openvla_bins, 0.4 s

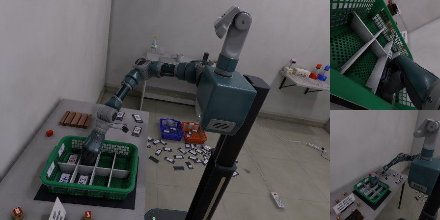R -337 226 1016, -49 77 40, 5 48 -87, 30, tips 15 15 125, 15 77 126, 6 43 71, -10 41 65, -21 40 58. Base. Camera 784, 21 -85 -49

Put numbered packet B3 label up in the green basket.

128 128 128 128 128 128 154 128 112 127 129 145 127 128 128 130 128 128 129 128 128 128 128 128 128
